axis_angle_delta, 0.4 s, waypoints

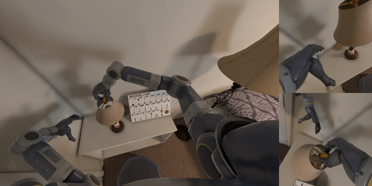R 484 120 468, 0 -1 -100, 23 97 -1, 19, tips 15 28 125, 24 62 125, 6 61 126, -10 41 61, -21 40 55. L 393 315 343, -2 -21 -98, -100 9 0, 96, tips 15 22 117, 21 -115 120, 4 -117 119, -12 -117 115, -28 -113 96. Base. Camera 108 -17 937, 62 -15 -77, -23 -97 0

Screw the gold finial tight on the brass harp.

right position: 0.0 -0.1 0.0; rotation: 0.01 0.01 -1.00 41.0; gripper: 0.4; thumb: 0.2 1.2 -0.4; index: -0.1 -0.5 -0.1; middle: 0.0 -0.5 -0.1; ring: 0.0 0.1 -0.4; little: 0.0 0.1 -0.3
left position: 0.0 0.0 0.0; thumb: 0.0 0.0 0.0; index: 0.0 -0.3 -0.3; ring: 0.0 0.0 0.0; little: 0.0 -0.1 -0.1
base: 0.0 0.0 0.0
